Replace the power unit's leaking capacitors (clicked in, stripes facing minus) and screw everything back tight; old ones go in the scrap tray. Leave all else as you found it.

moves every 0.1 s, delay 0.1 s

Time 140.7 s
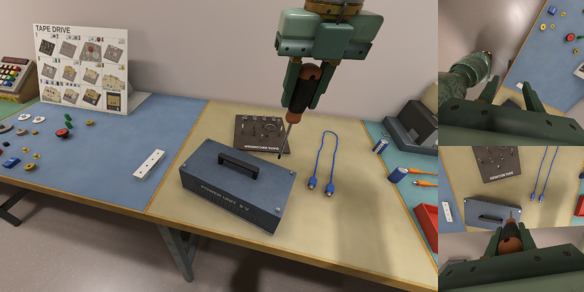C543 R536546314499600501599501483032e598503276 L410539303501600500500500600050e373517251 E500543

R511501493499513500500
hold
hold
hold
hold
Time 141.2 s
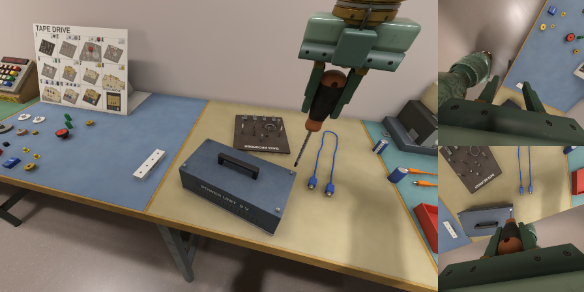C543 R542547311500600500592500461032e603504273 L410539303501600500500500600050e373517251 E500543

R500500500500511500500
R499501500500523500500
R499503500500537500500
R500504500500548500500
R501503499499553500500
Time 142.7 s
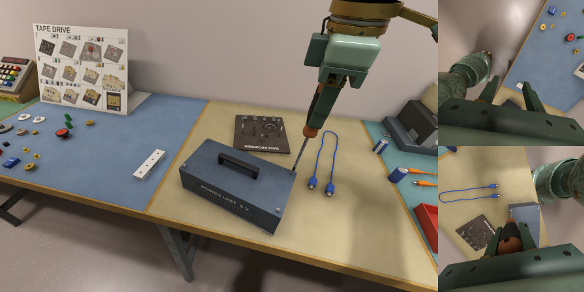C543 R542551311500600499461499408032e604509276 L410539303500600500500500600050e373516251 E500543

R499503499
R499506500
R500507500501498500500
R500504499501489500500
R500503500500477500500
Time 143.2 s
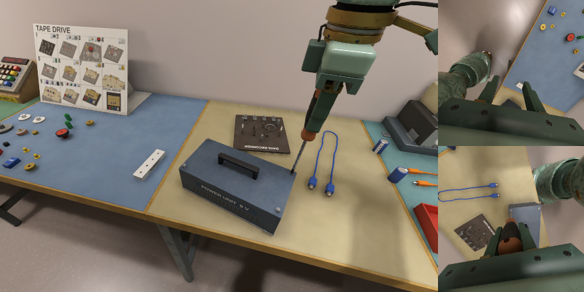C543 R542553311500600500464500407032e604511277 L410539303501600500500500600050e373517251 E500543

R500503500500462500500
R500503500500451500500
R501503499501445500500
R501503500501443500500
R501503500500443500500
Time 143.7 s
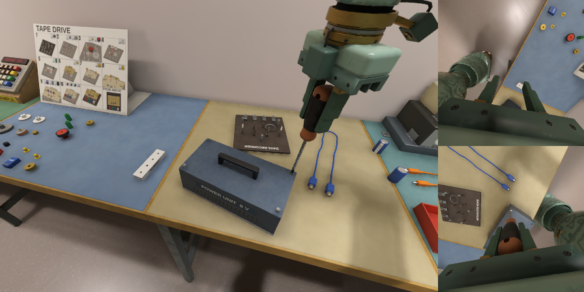C543 R542553311500600500539500408032e604509276 L410539303501600500500500600050e373517251 E500543

R500503500500443500500
R500503500501443500500
R501503500501444500500
R501503500501444500500
R501503500501443500500e500494496
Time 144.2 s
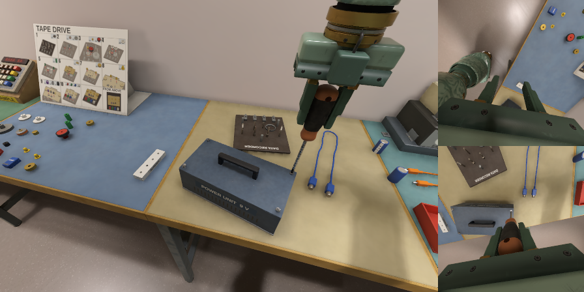C543 R542553311500600500599500484032e604507275 L410539303501600500500500600050e373517251 E500543

R501503500501443500500
R500503500501443500500
R500502501501444500500
R500502501501444500500
R501502501501443500500
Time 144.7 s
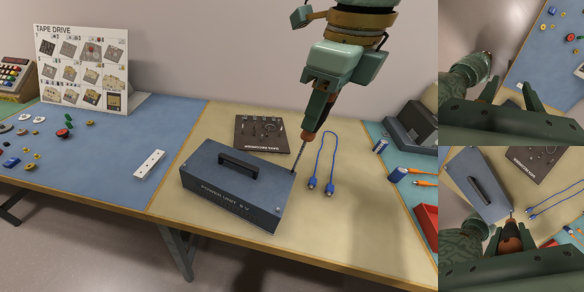C543 R542553311500600499566501575032e604505274 L410539303501600500500500600050e373517251 E500543

R500502500501443500500
R500502501501443500500
R500502501501443500500
R500502501501444501500
R500502501501444501500
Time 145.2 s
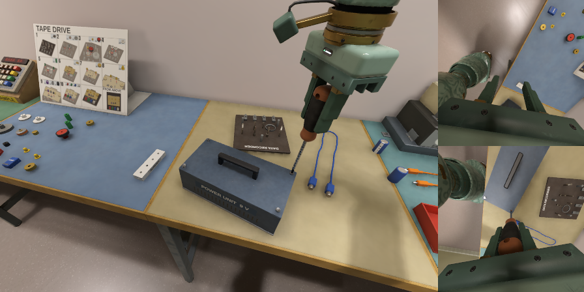C543 R542553311500600499470501596032e603504273 L410539303501600500500500600050e373517251 E500543

R500502501501443501500
R500502501501445500500
R500502500501455500500
R500501500501467500500
R500497500501481501500
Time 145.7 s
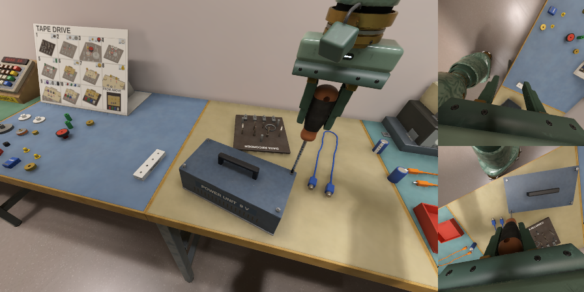C543 R542553311500600500409500541032e603503273 L410539303501600500500500600050e373517251 E500543

R500493500500495500500
R500492500500510500500
R499496499500523500500e499496498
R500499499500538500500
R501499499500549500500
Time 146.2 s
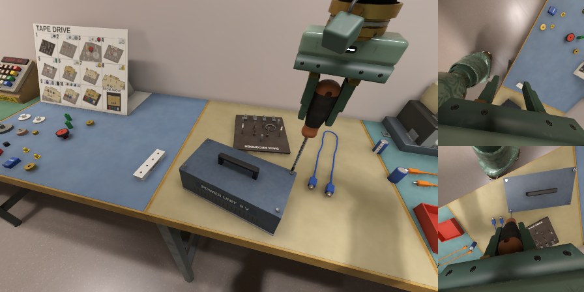C543 R542551311500600500409500541032e603502272 L410539303500600500500500600050e373517251 E500543

R500499499500555500500
R500499499500556500500
R500500499499556500500
R500500499499555501500
R500499500500555500500
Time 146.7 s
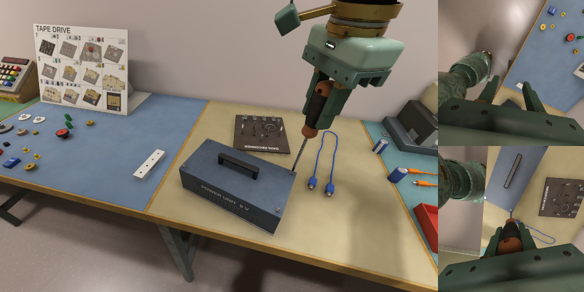C543 R542551311500600500481500598032e603503272 L410539303500600500500500600050e373517251 E500543

R500499499500556500500
R500499499500556500500
R500500499500556500500
R500500499499556500500e499501501
R500500499499556500500
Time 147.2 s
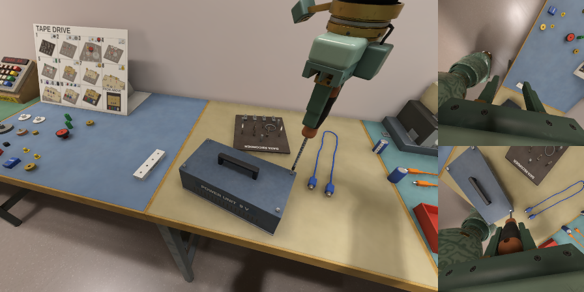C543 R542551311500600500579500561032e604505273 L410539303500600500500500600050e373517251 E500543

R500499500500556500500
R500499500500556500500
R500499499499556500500
R500499499499556500500
R499499500500556500500
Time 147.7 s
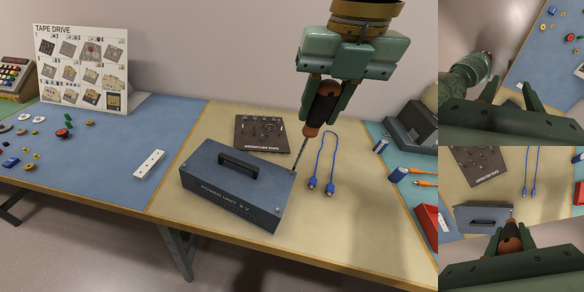C543 R542551311500600500594500465032e604506274 L410539303500600500500500600050e373516251 E500543

R500500500500556500500
R500500499499556500500
R500499499499556500500e500501501
R500499500499556500500
R500499499500554500500
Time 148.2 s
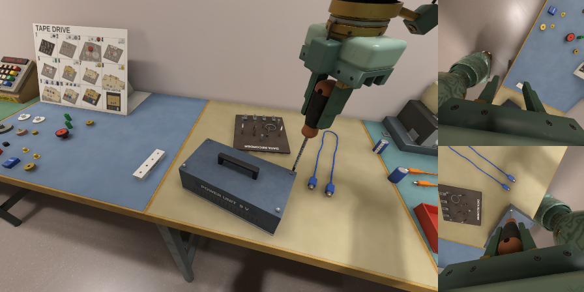C543 R542551311500600500520500402032e604508275 L410539303500600500500500600050e373517251 E500543

R500500499500545500500
R500499500500532500500
R500499500499518500500
hold
R500500499500501500500
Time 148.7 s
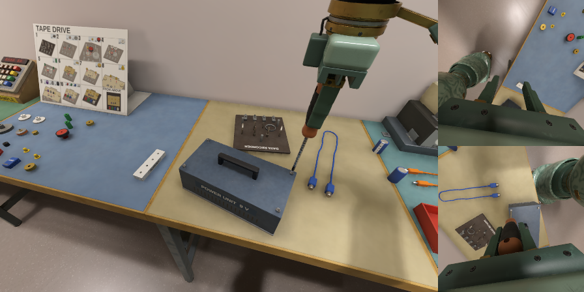C543 R542551311500600500461500408032e604509276 L410539303500600500500500600050e373517251 E500543

hold
hold
R500500499
R500502499
R500505500
R500507500500498500500
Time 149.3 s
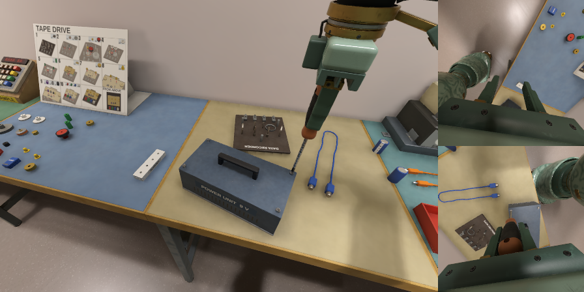C543 R542552311500600500461500408032e604509276 L410539303500600500500500600050e373517251 E500543

R500505499500489500500
R500502499501477500500
R500502500500462500500
R501502500500450500500
R501502500501445500500
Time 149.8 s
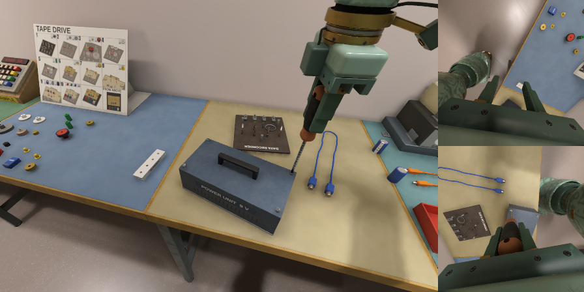C543 R542553311500600500501500400032e604510276 L410539303500600500500500600050e373517251 E500543

R501502499501444500500
R501502500501443500500
R500502500501443500500
R501502500501444500500
R501502500501444500500
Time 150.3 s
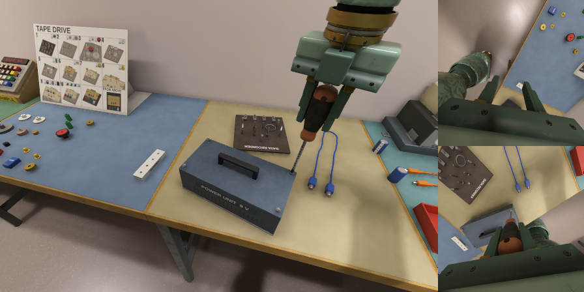C543 R542553311499600500579500439032e604508275 L410539303501600500500500600050e373517251 E500543

R501502500501443500500e499495497
R500502500501443500500
R500502500501443500500
R501502501501443500500
R501502501501444500500
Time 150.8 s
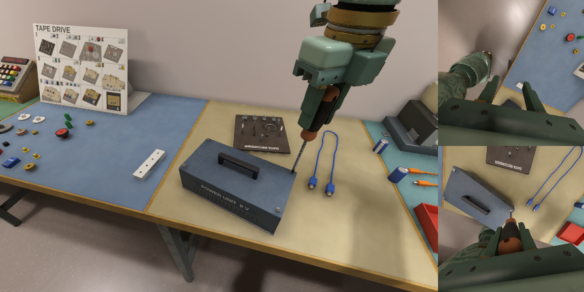C543 R542553311500600499590500544032e604505274 L410539303501600500500500600050e373516251 E500543

R501502501501444500500
R500502501501443500500
R500502501501443500500
R500502501501443500500
R500502501501443501500
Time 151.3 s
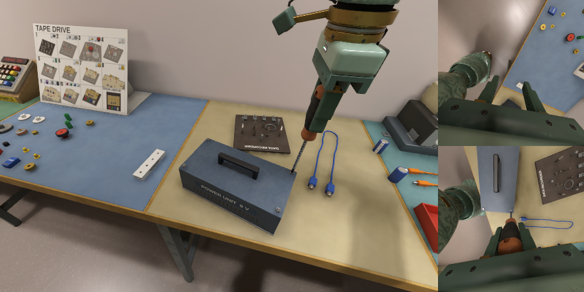C543 R542553311500600499511501599032e603504273 L410539303500600500500500600050e373516251 E500543

R500502501501444501500e501497497
R500502501501444501500
R500502500501443500500
R499502500501445500500
R500502501501455501500
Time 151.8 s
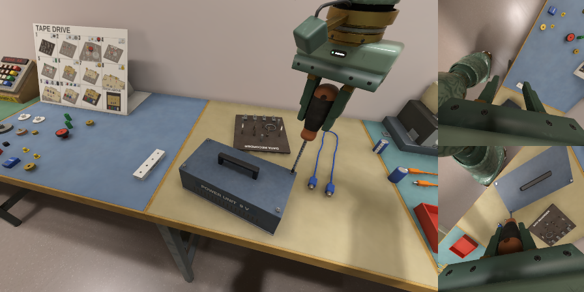C543 R542552311500600500422500562032e603503272 L410539303501600500500500600050e373516251 E500543

R500501501501466501500
R500497500501481501500
R499493500501495500500
R500492500500510500500
R500496499500523500500
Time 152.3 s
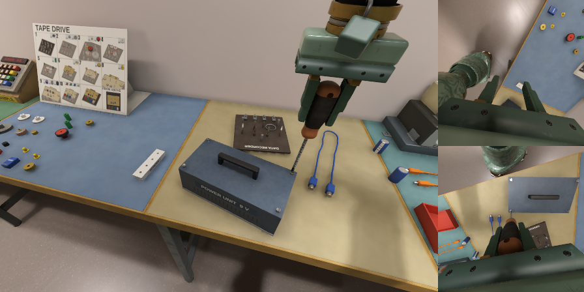C543 R542551311500600500404500529032e603502272 L410539303500600500500500600050e373516251 E500543

R500499499500538500500
R500500500500549500500
R501499499499554500500
R501499499499555500500e501499499
R500499499500556500500
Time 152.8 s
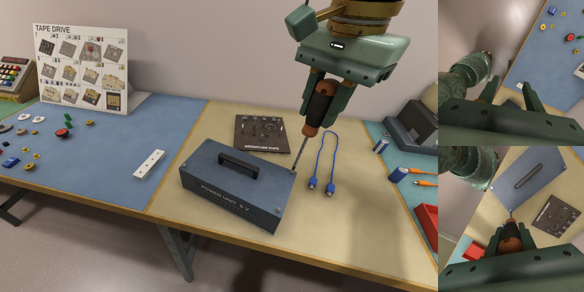C543 R542550311500600500443500582032e603502272 L410539303500600500500500600050e373516251 E500543

R500499499500556500500
R500500499500556500500
R500500499500556500500
R500500499500556500500
R500499499500556500500
